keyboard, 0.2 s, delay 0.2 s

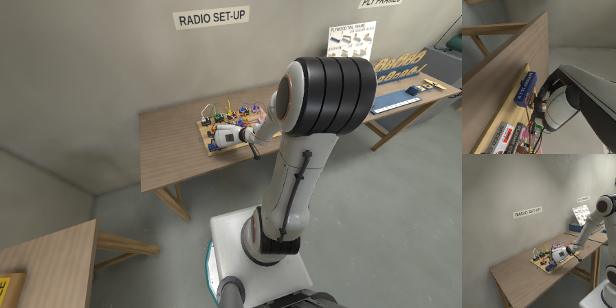R -47 646 581, -19 63 75, -97 1 -25, 2, tips 25 49 154, 26 81 156, 9 64 89, -15 61 79, -32 60 72. Base. Camera 715, 0 81 58, 100 0 0

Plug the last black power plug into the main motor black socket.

> d1 f5 w1 i1 j2 x2 index 0 -2 0
